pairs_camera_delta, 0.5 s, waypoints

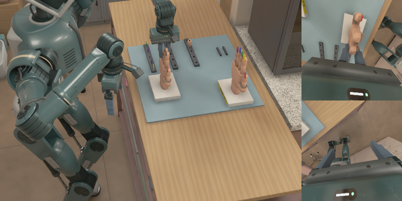R -114 -7 1421, 1 71 70, -15 70 -70, 110. L 54 -189 1813, 1 71 70, -98 15 -14, 18. Base. Camera 2215, 0 -71 -70

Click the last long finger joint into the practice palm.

R: position x=+0 y=+0 z=+0 rotation rx=+0.3 ry=-0.1 rz=+0.1 | L: position x=+0 y=+3 z=+4 rotation rx=-0.1 ry=+0.2 rz=-0.4 grip=+14 | base forward=+0 left=+0 turn_left=+0.0
